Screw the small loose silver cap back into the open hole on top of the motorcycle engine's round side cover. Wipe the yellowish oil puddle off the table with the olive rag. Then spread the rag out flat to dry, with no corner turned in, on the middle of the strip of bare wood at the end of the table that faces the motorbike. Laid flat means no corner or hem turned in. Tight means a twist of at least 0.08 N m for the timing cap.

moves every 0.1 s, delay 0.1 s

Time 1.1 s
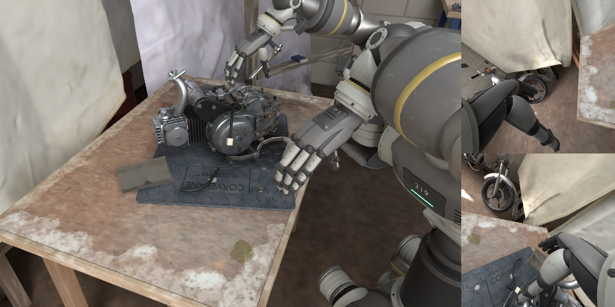C535 R511592462500600500408500460081t513490603i518589604m503590605r489590602l476588586e598580497 L528584358500600500592500540081t513510603i518411604m503410605r489410602l476412586e560546288

hold
Rm500499500
Ri498500500m500484499r500491501l500498501
Ri496500500m500463488r500464495l502480506
Ri496500500m501452468r502446473l505455497
Ri497500500m502463463r502455456l506448474
Rm502483472l504466460
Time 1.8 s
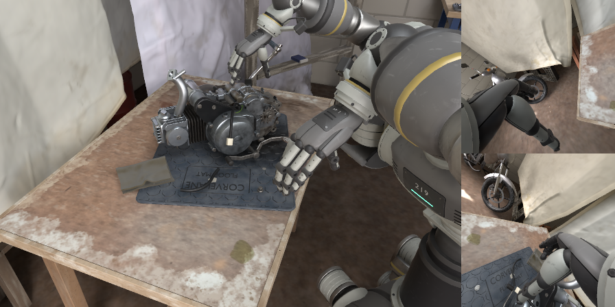C535 R511592462500600500408500460069t513490603i514589604m504554594r489555597l478567591e598580497 L528584358500600500592500540081t513510603i518411604m503410605r489410602l476412586e560546288

Rr501496480l502488467
Rm500499494l500499487
Rm500500496r500501495l500501495
R499507500500499500500t500503501i500497501
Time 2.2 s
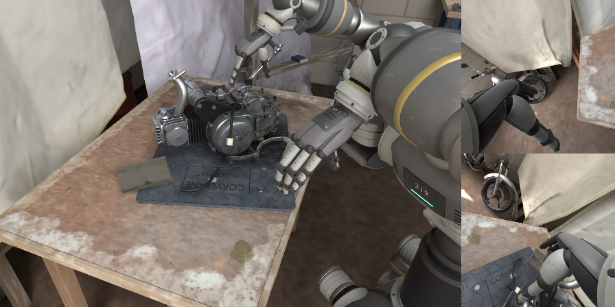C535 R511592462500600500408500460061t513489603i513589604m505537565r492533559l482532552e598580497 L528584358500600500592500540081t513510603i518411604m503410605r489410602l476412586e560546288

R496517500500497500500t500507501i500493501
R494527500500494500500t500510501i500490501
R493534500500493500500t500511500i500490500
R493538499500493500500t500511500i500490500
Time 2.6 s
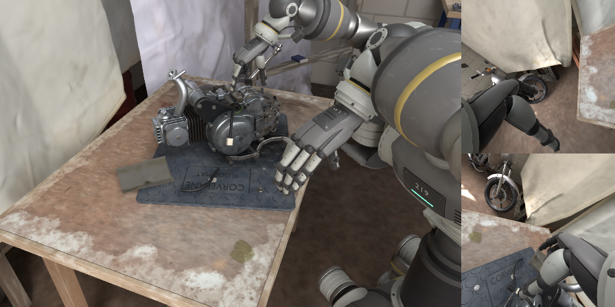C535 R509599462500600500410500456051t513496605i513582605m505537563r492534555l482533550e598582498 L528584358500600500592500540081t513510603i518411604m503410605r489410602l476412586e560546288

R493539499501493500500t500511500i500490500
R495539499501493501500t500511500i500489500
R496539498501493501500t500511500i500489500
R498539498502493501500t500510500i500489500e500511501
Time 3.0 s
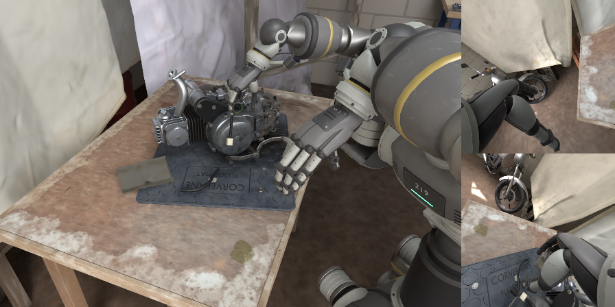C535 R506618461499600501416500445029t513511604i513567605m505537563r492534555l482533550e598587498 L528584358500600500592500540081t513510603i518411604m503410605r489410602l476412586e560546288

R500539497502494502500t500509500i500489500
R503538497502495502500t500508500i500496500
R507538496503496502500t500503500i500496500
R510538495504496503500t500503500e508504498
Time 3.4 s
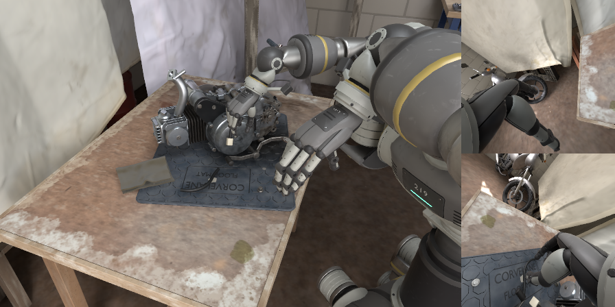C535 R507635460497600504421500438013t513521605i513557605m505537563r492534555l482533550e599590498 L528584358500600500592500540081t513510603i518411604m503410605r489410602l476412586e560546288

R512537495504497504500t500504499i500494499m500500499e509505497
R514536494504498504500t501517495i502482494m500500497r500500498l500500498e510503497
R515536494505498504500t500502500i500498500m499500500r500500501l500499500e510503497
R516535495505499504500t501510497i501492497m500500499r500500499l501500499e510506496
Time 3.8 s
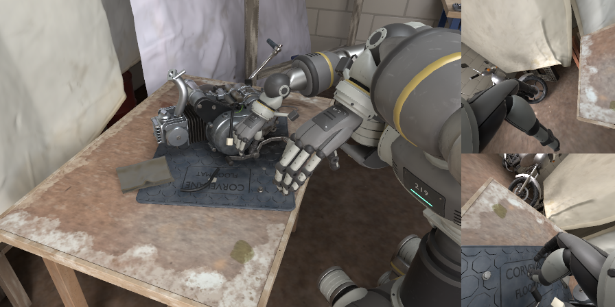C535 R512652458491599510424500435000t513530603i514546603m505537561r492534554l482533549e603591497 L528584358500600500592500540081t513510603i518411604m503410605r489410602l476412586e560546288

R516534496505499504500t499492502i498510503m500500502r500500501l500500501e510507496
R515529497505499504500e507503497
R513523498505500504500m500500501l500500501e505501498
R510518499504500503500e505503498
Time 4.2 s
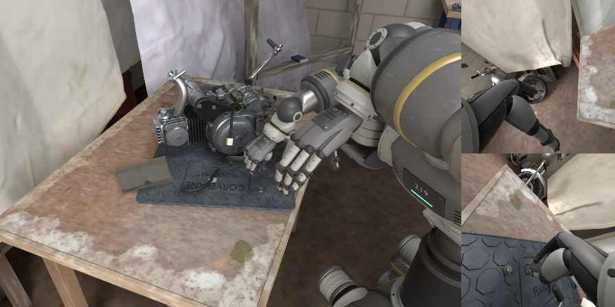C535 R518665456485597517425500434006t513526604i513553605m505537563r492534555l482533550e607593496 L528584358500600500592500540081t513510603i518411604m503410605r489410602l476412586e560546288

R508514499502500502500e505505498
R505510499501500501500i500501500e503504499
R502504500501500501500
hold
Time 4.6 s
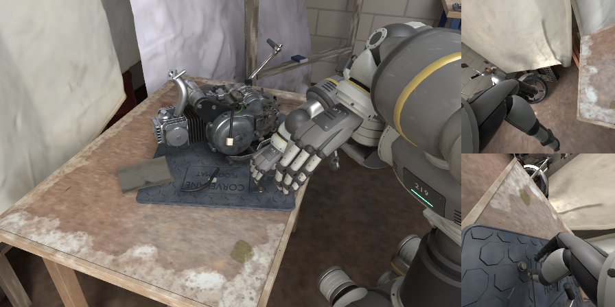C535 R521671456482596520425500434009t512524604i513554605m505537563r492534555l482533550e609595495 L528584358500600500592500540081t513510603i518411604m503410605r489410602l476412586e560546288

hold
R500506499502499501500e497502501
R500512499503497503500e495504502
R500513500503497503500e497506501
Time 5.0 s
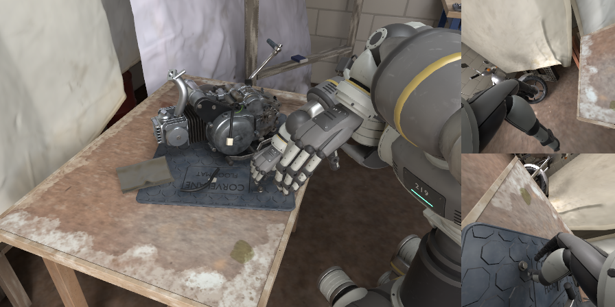C535 R521672456480595522426500433010t512524604i513555605m505537563r492534555l482533550e608596495 L528584358500600500592500540081t513510603i518411604m503410605r489410602l476412586e560546288

R500511500503497502500e498507501
R500509499503498502500e498506500
R500507499502499502500e499504500
R501504499
